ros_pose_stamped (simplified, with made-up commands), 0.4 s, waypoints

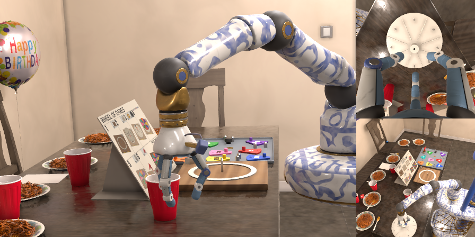R 461 459 941, -1 0 -100, 96 26 0, 56, tips 0 -36 146, 31 18 147, -31 18 147. Base. Camera 269 1607 1292, 16 -97 -16, -99 -15 -5
pose: {position: {x: 0.4613, y: 0.4588, z: 0.9413}, orientation: {x: -0.607, y: -0.795, z: 0.000, w: 0.003}}
gripper: {position: 0.0557}
thumb: {thumb_x: 0.0000, thumb_y: -0.0364, thumb_z: 0.1464}
index: {index_x: 0.0310, index_y: 0.0176, index_z: 0.1469}
middle: {middle_x: -0.0309, middle_y: 0.0176, middle_z: 0.1469}
base: {forward: 0.0000, left: 0.0000, turn_left: 0.000}

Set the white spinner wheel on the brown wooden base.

pose: {position: {x: 0.4634, y: 0.4572, z: 0.8996}, orientation: {x: -0.607, y: -0.795, z: 0.000, w: 0.003}}
gripper: {position: 0.0560}
thumb: {thumb_x: 0.0000, thumb_y: -0.0365, thumb_z: 0.1466}
index: {index_x: 0.0312, index_y: 0.0177, index_z: 0.1469}
middle: {middle_x: -0.0312, middle_y: 0.0177, middle_z: 0.1469}
base: {forward: -0.0001, left: -0.0001, turn_left: 0.000}
